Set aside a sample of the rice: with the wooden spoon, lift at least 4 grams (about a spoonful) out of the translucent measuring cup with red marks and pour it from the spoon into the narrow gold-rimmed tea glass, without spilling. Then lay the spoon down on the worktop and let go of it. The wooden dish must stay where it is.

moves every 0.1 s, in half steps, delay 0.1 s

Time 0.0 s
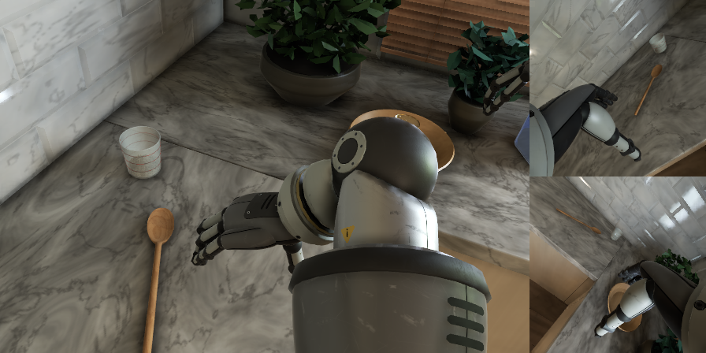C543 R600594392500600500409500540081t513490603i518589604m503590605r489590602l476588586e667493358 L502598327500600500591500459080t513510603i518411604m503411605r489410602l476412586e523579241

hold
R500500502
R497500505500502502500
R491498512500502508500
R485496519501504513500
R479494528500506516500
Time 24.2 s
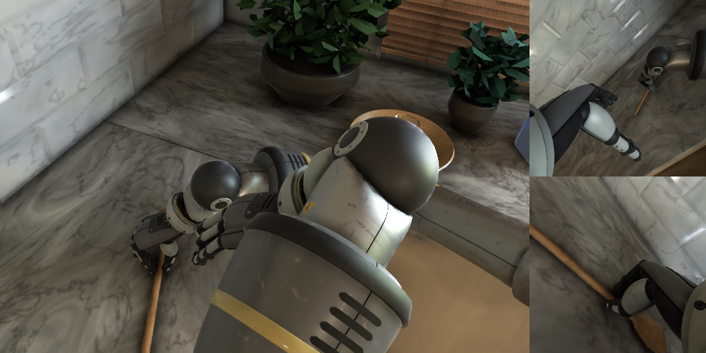C543 R462662370497600500400497493005t513526604i517543606m502543605r488556603l476562592e561635393 L502598326500600500591500459080t513510603i518411604m503411605r489410602l476412586e489589254

R500476500
R498456500
R500442500 L496500501e502494492
R504430499500498500500 L477502511507500497500e501488480
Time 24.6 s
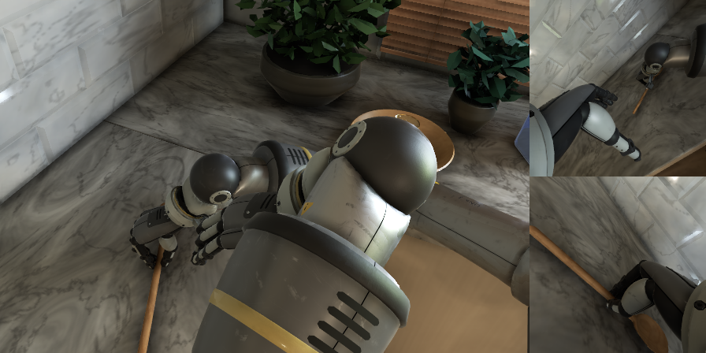C543 R462657370498600500400498493005t513526604i517544606m502543605r488556603l476562592e560633393 L502598327500600500591500459080t513510603i518411604m503411605r489410602l476412586e489589254

R511420498498498500500 L454506522514500493500e499486467
R529418500494496499500 L434510530519500490500e499486461
R549418503491492502500 L422510536523502489500e497498469
R567426501487488501500 L414510542525502487500e489524485
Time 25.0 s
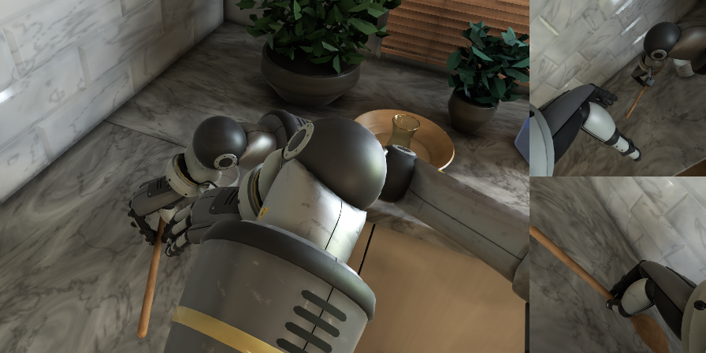C543 R467637370497600497400497491005t513526604i517544606m502543605r488556603l476562592e562624396 L490599332506599511591499459080t513510603i518411604m503411605r489410602l476412586e489586246

R578438501485486501500e554484535 L407514546527502488500e485542501
R584448503483486502500 L409524555530500486500e487552513
R588446502483486502500 L425526561534500485500e490554518
R588446500483486502500 L446532566534502485500e491556523
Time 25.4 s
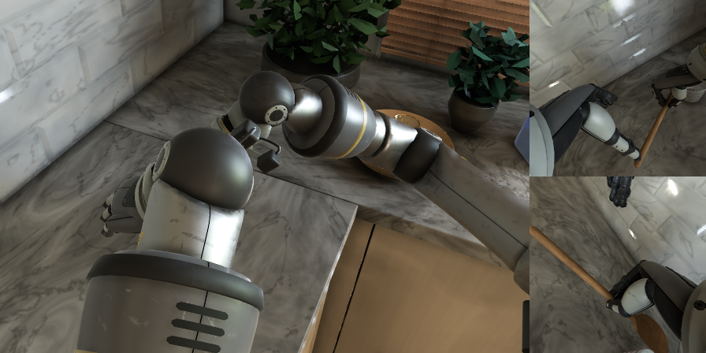C543 R481625370496599487402494482005t513526604i517544606m502543605r488556603l476562592e571622401 L473602342515595528591498458080t513510603i518411604m503410605r489410602l476412586e486593247

R585448497482484500500 L461544571535502483500e494558527
R581448494482484500500 L480552578535502483500
R582442490481484502500 L501552578536502486500
R581442486483484502500 L517556580536502486500
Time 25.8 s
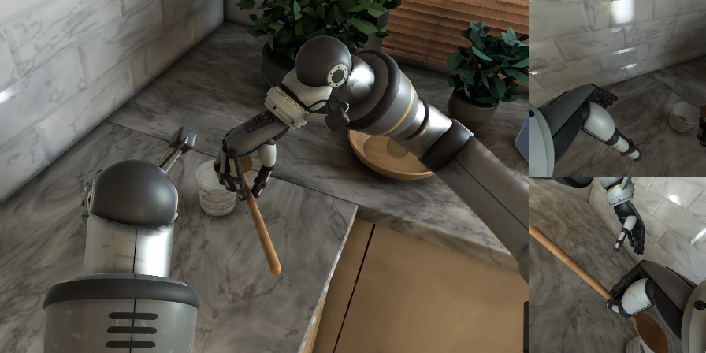C543 R500613368496597474404489473005t513526604i517544606m502543605r488556603l476562592e584620406 L465610359527582551590498456080t513510603i518411604m503410605r489410602l476412586e485606253

R575444484484486500500 L522562581535502483500
R565450486484486500500 L526566582533504483500
R556456488485488501500 L529562579532504485500e519566541
R547464490487490501500 L527554572530502486500e522558540
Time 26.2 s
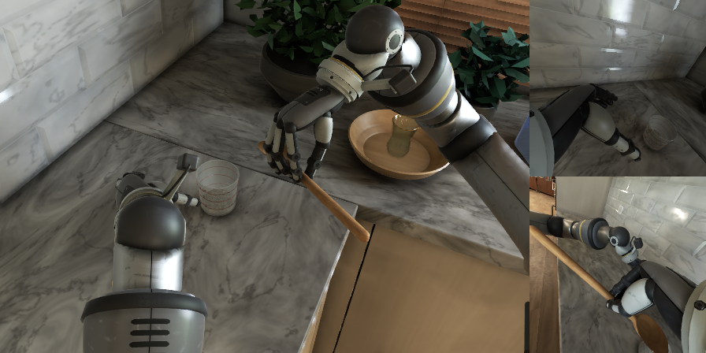C543 R517600365498593462408483464005t513526604i517544606m502543605r488556603l476562592e593618408 L470623377538562569588498453080t513510603i518411604m503410605r489410602l476412586e487622262

R537472492492492500500 L523548563527500488500e524554538
R518486494 L517542551523500491500
R505496497498500500500 L512530538516500493500
L508516520509500496500
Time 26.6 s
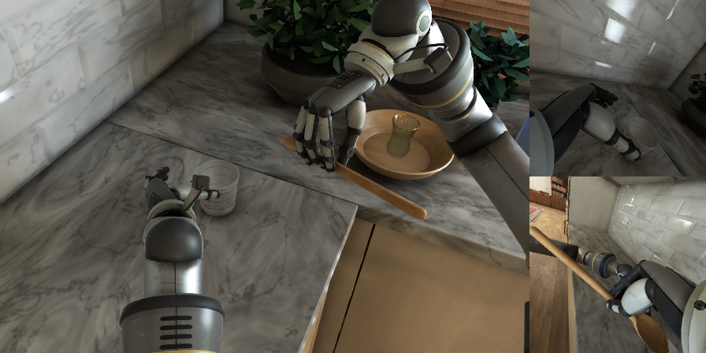C543 R525594362500590457410481460005t513526604i517544606m502543605r488556603l476562592e596617409 L476634393544542579588500452080t513510603i518411604m503410605r489410602l476412586e494635272

hold
L498500500500500500500
L498500500
R500500502
